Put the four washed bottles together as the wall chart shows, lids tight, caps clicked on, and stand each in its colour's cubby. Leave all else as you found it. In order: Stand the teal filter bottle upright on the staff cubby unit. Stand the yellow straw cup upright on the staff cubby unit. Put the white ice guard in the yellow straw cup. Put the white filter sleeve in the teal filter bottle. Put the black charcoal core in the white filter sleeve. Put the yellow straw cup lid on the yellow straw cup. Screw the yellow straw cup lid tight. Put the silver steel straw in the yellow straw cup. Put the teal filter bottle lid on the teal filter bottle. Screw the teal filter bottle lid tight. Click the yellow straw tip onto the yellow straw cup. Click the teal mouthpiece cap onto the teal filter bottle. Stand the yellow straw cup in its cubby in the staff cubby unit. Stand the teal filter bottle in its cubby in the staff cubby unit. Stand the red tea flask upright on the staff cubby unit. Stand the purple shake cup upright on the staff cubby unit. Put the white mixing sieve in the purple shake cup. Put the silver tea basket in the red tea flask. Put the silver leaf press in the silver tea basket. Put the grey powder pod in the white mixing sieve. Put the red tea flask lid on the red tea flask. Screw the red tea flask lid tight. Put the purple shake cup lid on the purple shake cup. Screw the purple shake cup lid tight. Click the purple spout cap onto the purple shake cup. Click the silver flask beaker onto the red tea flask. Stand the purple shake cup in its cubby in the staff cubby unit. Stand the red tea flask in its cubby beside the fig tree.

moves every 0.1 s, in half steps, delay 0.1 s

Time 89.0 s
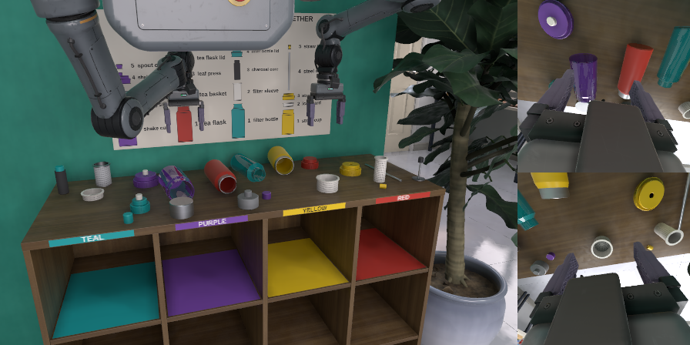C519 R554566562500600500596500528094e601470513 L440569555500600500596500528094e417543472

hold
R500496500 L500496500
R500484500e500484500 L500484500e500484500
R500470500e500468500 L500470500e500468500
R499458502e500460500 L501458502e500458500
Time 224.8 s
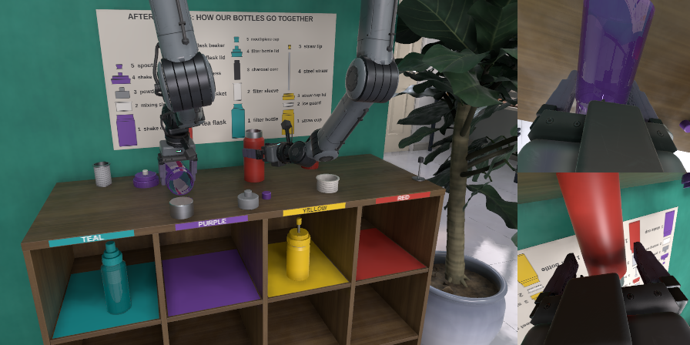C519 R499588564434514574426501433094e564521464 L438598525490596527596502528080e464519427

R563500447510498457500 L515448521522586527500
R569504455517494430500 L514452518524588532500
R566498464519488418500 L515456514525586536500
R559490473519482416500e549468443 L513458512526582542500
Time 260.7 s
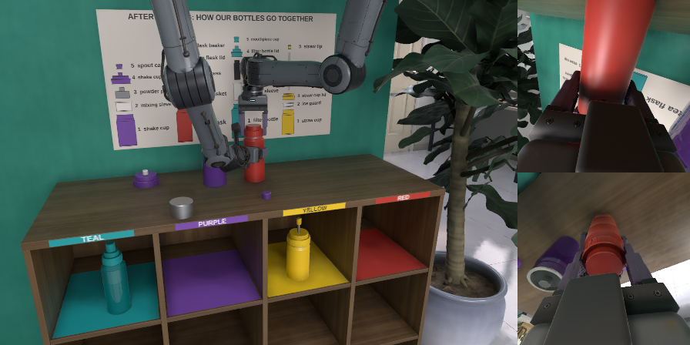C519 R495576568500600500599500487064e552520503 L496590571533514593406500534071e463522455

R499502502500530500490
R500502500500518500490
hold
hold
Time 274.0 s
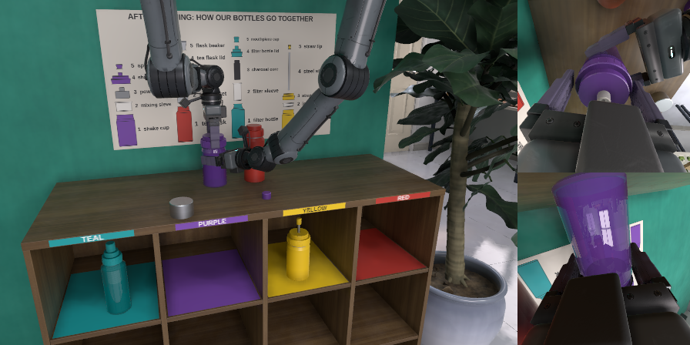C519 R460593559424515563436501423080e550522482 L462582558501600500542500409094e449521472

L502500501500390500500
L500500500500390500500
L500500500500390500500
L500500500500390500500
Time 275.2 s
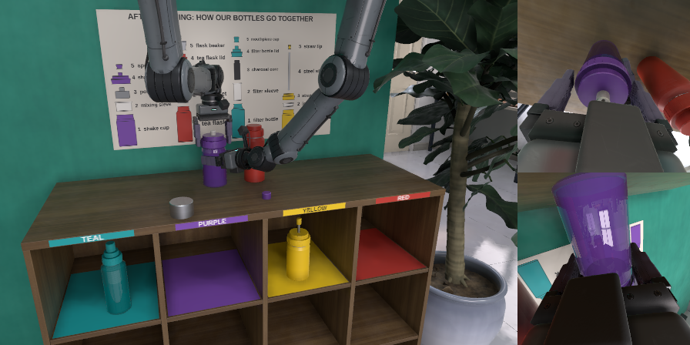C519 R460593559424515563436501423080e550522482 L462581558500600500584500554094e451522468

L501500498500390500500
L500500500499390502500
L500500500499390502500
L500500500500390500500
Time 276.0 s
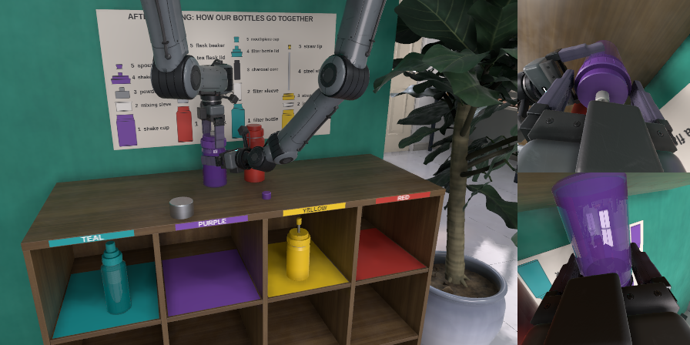C519 R460593559424515563436501423080e550522482 L462582558500600499435500576094e454520474

L500500500500440500460
L500500500499468502460
L500500500499492502460
L500500500500500500500
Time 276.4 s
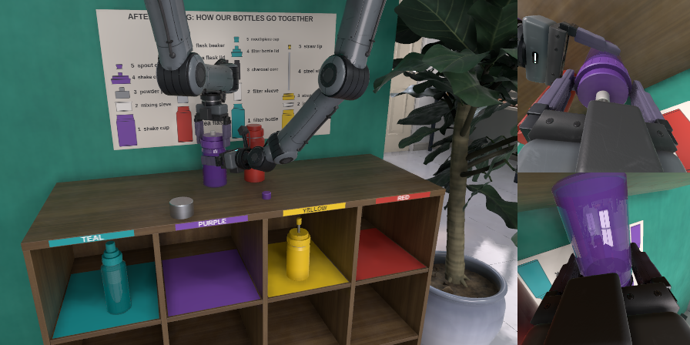C519 R460593559424515563436501423080e550522482 L462582558500600499411500545094e455519476

L500500500500500500460
L500500500500500500490
L500500500500504500490
L500500500500522500490
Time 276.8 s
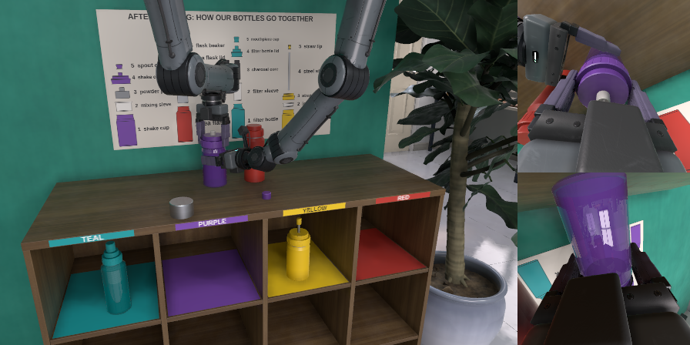C519 R460593559424515563436501423080e550522482 L462582558499600499411500546083e455519476

L500500500500546500500
L500500500501572498500
L500500500501592498500
L500500500500602500500
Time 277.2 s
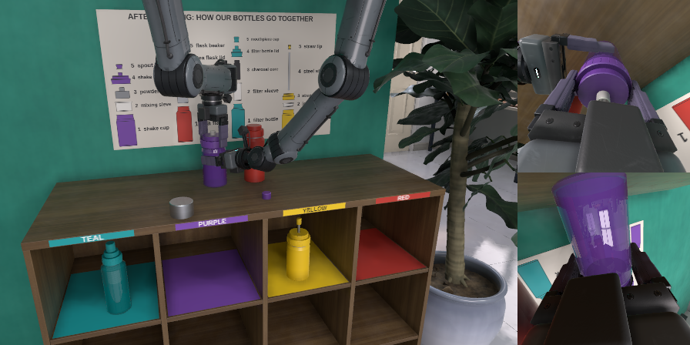C519 R460593559424515563436501423080e550522481 L462582558499600500438500578083e453520473

L500500500500602500500
L500500500500602500500
L500500500500602500500
L500500500500602500500
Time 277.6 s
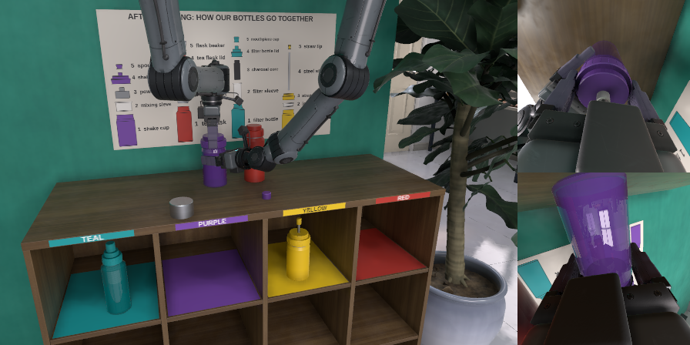C519 R460593559424514563436501423080e550522482 L462582558499600500513500599083e451521469

L500500500498600499500
L500500500498600499500
L500500500500602500500
L500500500500602500500
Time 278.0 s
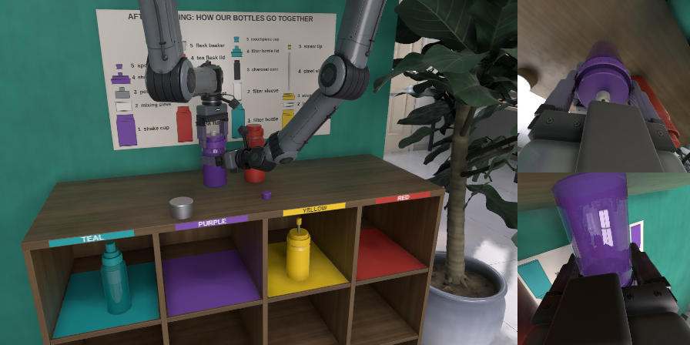C519 R460593559424515563436500423080e550522481 L462582558500600501579500561083e450522468

L500500500498602499500
L500500500500602500500
L500500500500602500500
L500500500500596500500
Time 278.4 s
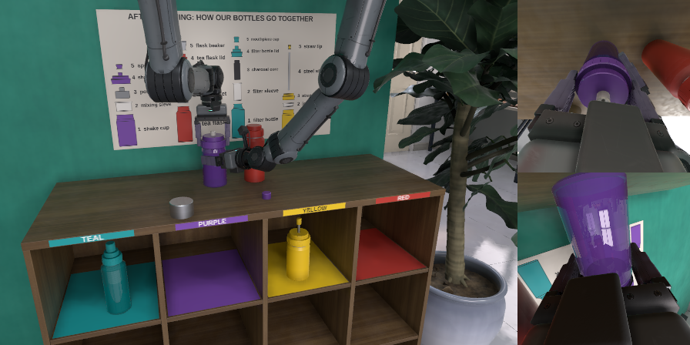C519 R460593559424515563436501423080e550522481 L462582558500600501599500486083e450522468

L500500500500588500500
L500500500499578502500
L500500500499566502500
L498500499500560500500
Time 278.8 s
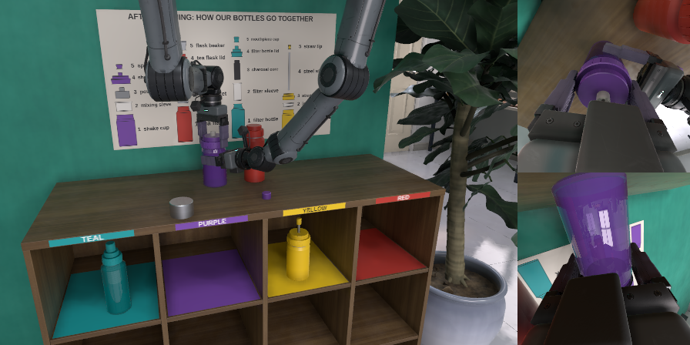C519 R461593560426515566433501426080e548522480 L462582558500600500570500428084e450521471

L498500499500558500500e495496517
L499502502500546500500
R497500497500490500500 L500502500500532500490
L501502498499522502490
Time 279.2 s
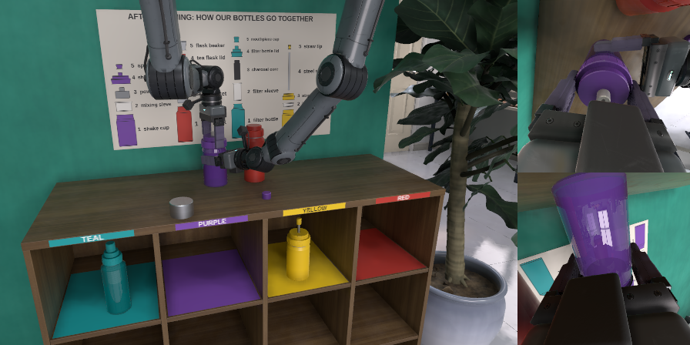C519 R461593560427514567432500426080e548522480 L462582558501600500548500412083e449520473

L500502500500516500490
hold
L502502501500512500500
hold
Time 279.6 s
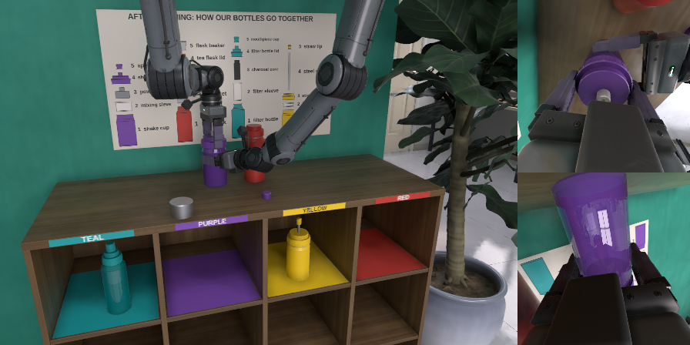C519 R461593560427514567432500426080e548522480 L462582558501600500545500411082e449520473

hold
hold
hold
R497500497500488500514 L500502500500512500512
hold
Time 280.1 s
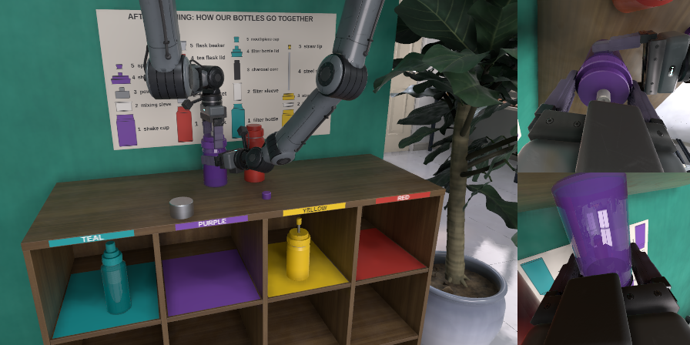C519 R460593559426514566433500426080e548522480 L462582558501600500544500410089e449520473

hold
hold
R500500500
hold
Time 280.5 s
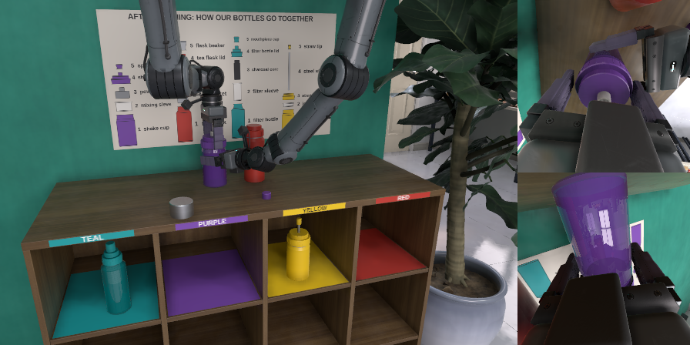C519 R460593559424514563436500423094e549522482 L462582558500600500541500409094e449520473

R508500494 L497488497504494499500
R519498484 L488466490512480495500
R538496469503500497500 L475460472522462489500
R554490455506498493500 L463466454531446486500
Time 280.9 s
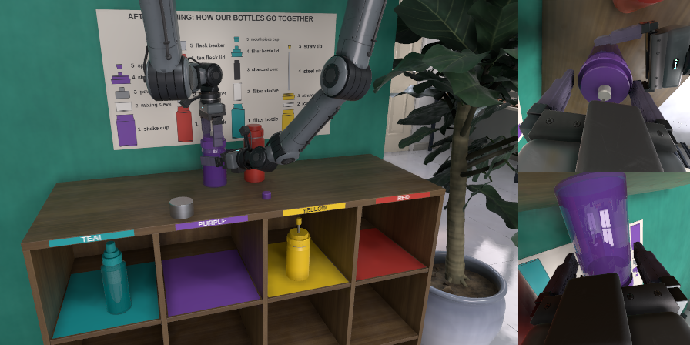C519 R463592557424514563437501423094e553522476 L460577557503600507550505414094e451522464

R566488444519496476500 L459482432532432482489
R568486442541494451500 L460502414529424479500
R566486448554490434500e580482431 L465518403523426477500
R562488455558486427500e581480448 L472530399516432480500
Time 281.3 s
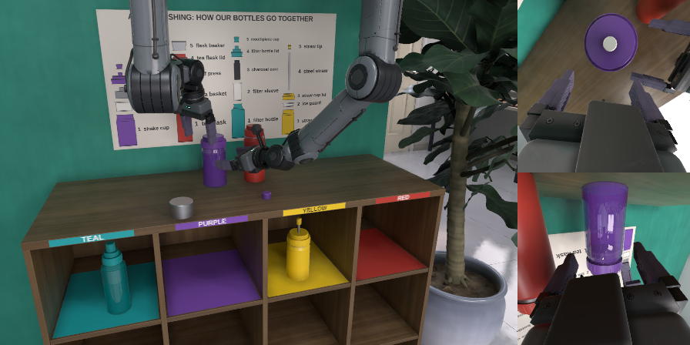C519 R478590545426521564445534424094e569520459 L451575541506595532588510453083e442521431

R558490464556482426460 L480540399509438482500
R550496468550476425460 L483548396502442486500
R545500473546470424460 L485554396495444488500e513460416
R542504476544466425500 L489560399490446491500e528466435
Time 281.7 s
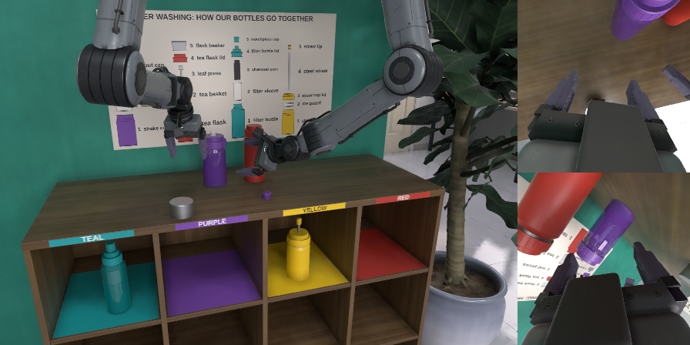C519 R490588537432536563492582444094e585516453 L447584518501593538600499498083e440512407

R537510479539462426500 L489566404487448496500e528476458
R531514479535458427460 L491566414483452501500
R526518482532452430500 L494550440485466502500
R524522482528448431500 L497522472491484502500
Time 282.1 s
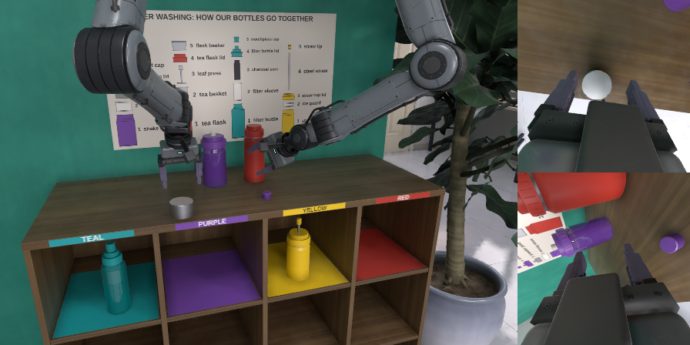C519 R498590532439555557553582477050e596514458 L445598498491596526593499536083e446508401

R519526483523444432500
R516528481518440434500e525504559
R515530483513436439500e519506566
R516530486510434441500e508508567
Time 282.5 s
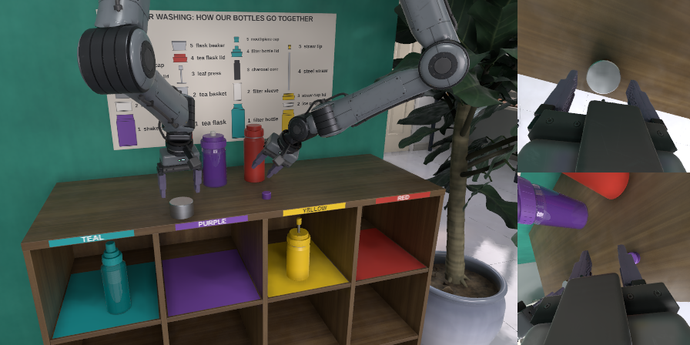C519 R502596528450575543587545521046e601515470 L445600496490597524592500540083e446509401

R510530486505430443500
R508528488500428448500
R508526494496434453500
R507522498494442461500
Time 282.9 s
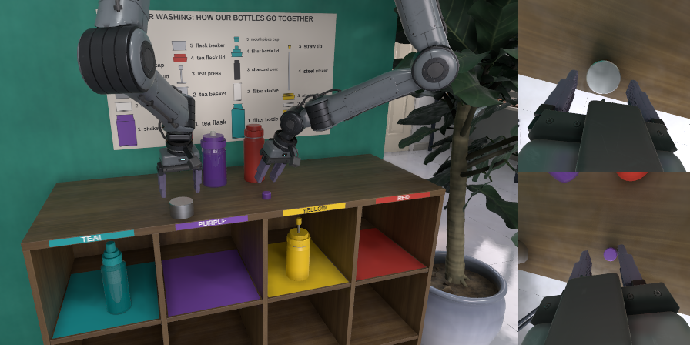C519 R505603525468592524574508567046e599517484 L445600496490597524592500540083e446509401

R502514499495458474500
R501506498497482489500
hold
R498500499
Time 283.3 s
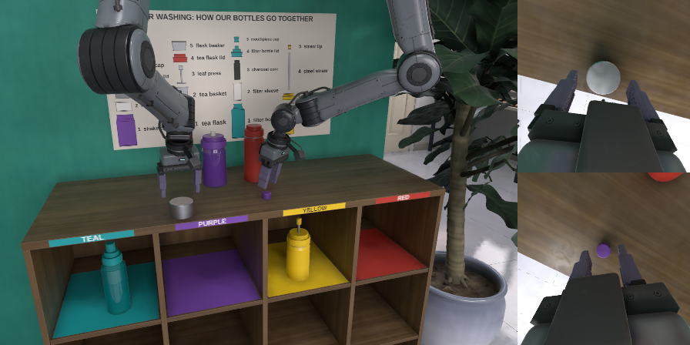C519 R505605525478596515555499583046e596518489 L445600496490597524592500539083e446509401

hold
R500510500
R499526498
R498534499
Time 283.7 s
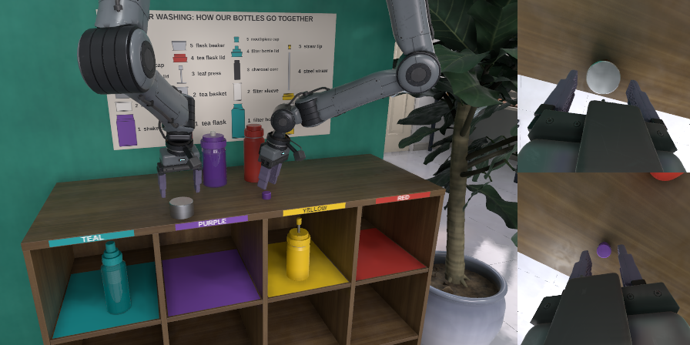C519 R505607525478596515556500583046e595518489 L445600496490597524592500539083e446509401

R498532499
R500526500
R500518500
R500508500
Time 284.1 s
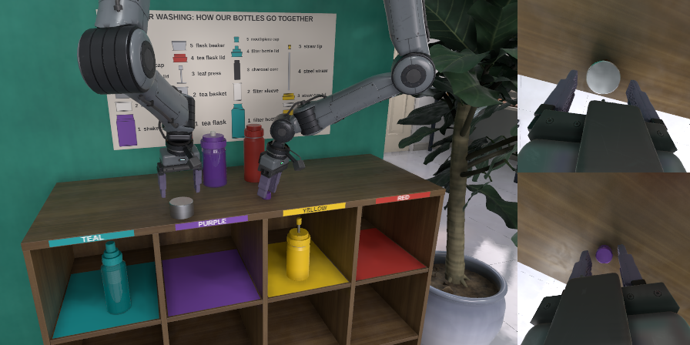C519 R505614525478596515556500583046e593519490 L445600496490597524592500539083e446509401

hold
R500500500
R500500500498500499460
R500500500498500499460
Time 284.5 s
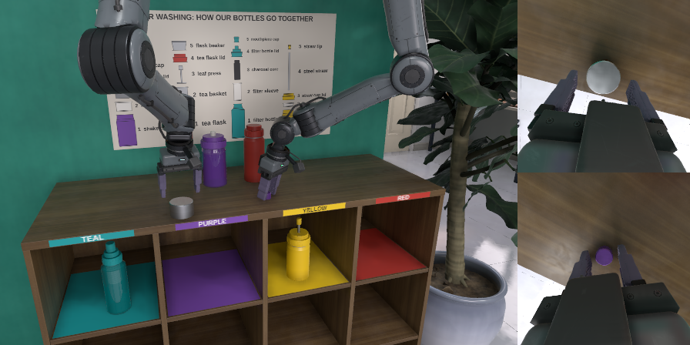C519 R505614525478597514556500583046e592519490 L445600496490597524592500539083e446509401

R500500500500500500460
hold
R500500500500500500466
hold
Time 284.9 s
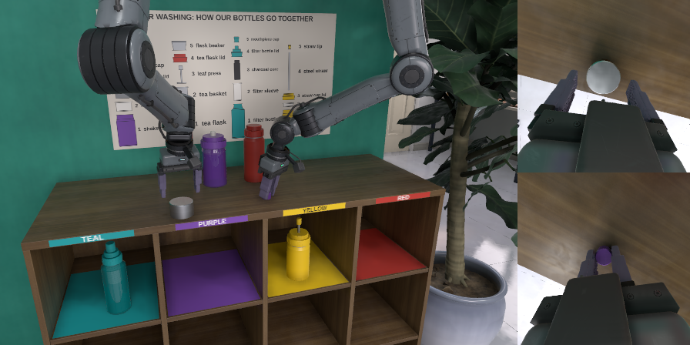C519 R505614525478597514556500583026e592519490 L445600496490597524592500539083e446509401

R497482503
R492450506
R481424516
R466414526
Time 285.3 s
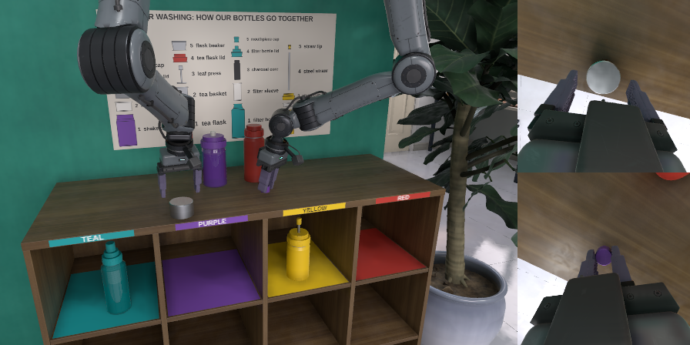C519 R503604527478597514556500583026e594519489 L445600496490597524592500539083e446509401

R455412535500502500500
R449412540
R447418541
R442422544
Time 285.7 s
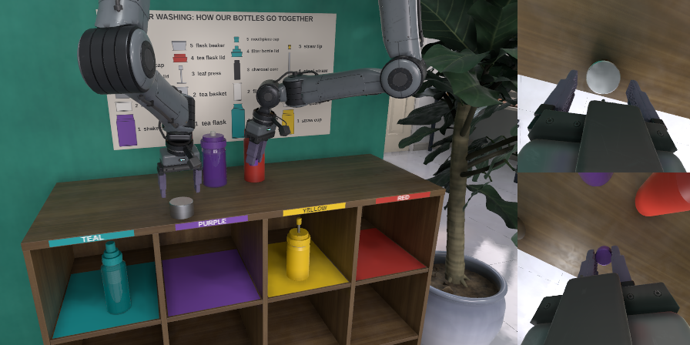C519 R492585535478597514556501583026e583522487 L445600496490597524592500539083e446509401

R439426549
R434432552500502500500
R429442555
R424452558
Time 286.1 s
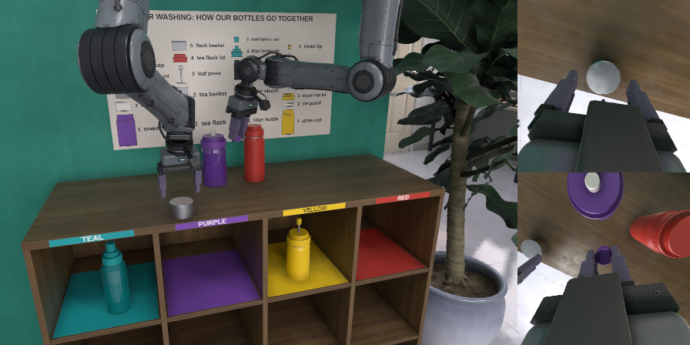C519 R477570546478597514557501582026e563523489 L445600496490597524592500539083e446509401

R425470560501502498500
R428488557
R447498541
R476500518
